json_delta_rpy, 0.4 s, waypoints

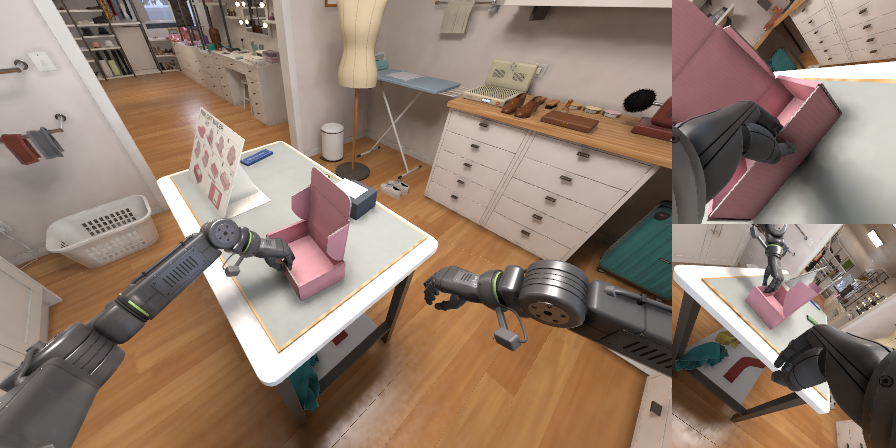R 395 -204 946, 10 10 -99, 70 70 14, 4, tips 13 31 105, 18 47 105, 4 48 105, -10 48 102, -23 49 91. L 545 140 858, 4 -13 -99, -31 94 -14, 0, tips 14 -36 103, 17 -47 106, 3 -44 104, -11 -41 102, -23 -42 92. Base. Head 0 43. Camera 136 -1 1403, 73 0 -68, 0 -100 0

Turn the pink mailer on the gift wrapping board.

{"right": {"position": {"x": 0.0, "y": 0.1, "z": 0.0}, "grip": 0.07, "thumb": {"thumb_x": 0.0, "thumb_y": -0.7, "thumb_z": -0.2}, "index": {"index_x": 0.1, "index_y": 0.8, "index_z": 0.9}, "little": {"little_x": -0.9, "little_y": 0.1, "little_z": 0.3}}, "left": {"position": {"x": 1.1, "y": -14.8, "z": 3.9}, "rotation": {"roll": 0.1, "pitch": 0.1, "yaw": 13.7}, "thumb": {"thumb_x": 3.4, "thumb_y": -29.8, "thumb_z": -18.6}, "index": {"index_x": -0.6, "index_y": 21.0, "index_z": -10.3}, "middle": {"middle_x": 1.3, "middle_y": 8.6, "middle_z": -4.9}, "ring": {"ring_x": 1.5, "ring_y": 5.2, "ring_z": -2.7}, "little": {"little_x": 0.0, "little_y": -0.7, "little_z": 0.0}}, "base": {"forward": 0.0, "left": -0.4, "turn_left": 0.0}}
